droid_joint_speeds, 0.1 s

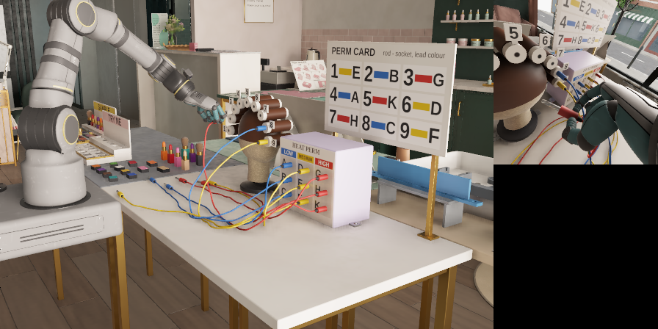R joints -45 19 -20 103 131 -47 -43, 543 121 225, 45 16 -88, 35 -94 1, 3, tips 15 28 90, 17 49 92, 5 37 53. Torso joints 579. Base. Camera -203 -1170 486, 53 81 -25, 83 -55 0

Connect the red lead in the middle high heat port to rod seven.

[0.26, 0.44, -0.04, -0.63, 0.32, -0.38, 0.02, 1.00, 0.001, -0.027, 0.012, -0.008, 0.019, 0.011, 0.000, 0.000, 0.000, 0.000, 0.000, 0.000, 0.00]
